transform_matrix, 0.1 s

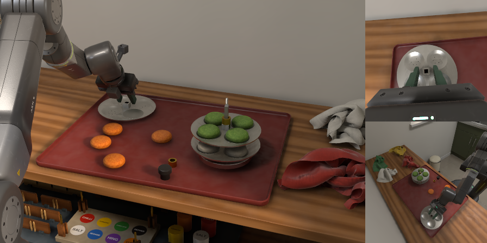R 35 797 45, 6 58 -81, 100 -9 0, 36. Base. Camera 502 -521 702, -19 86 -47, 98 21 -1
matrix: 0.076 0.995 0.057 0.035 0.808 -0.095 0.582 0.797 0.584 0.001 -0.811 0.045; gripper: 0.036
base: 0.000 0.000 0.000

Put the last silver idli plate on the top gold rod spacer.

matrix: 0.076 0.996 0.056 0.036 0.808 -0.095 0.582 0.796 0.585 0.001 -0.811 0.035
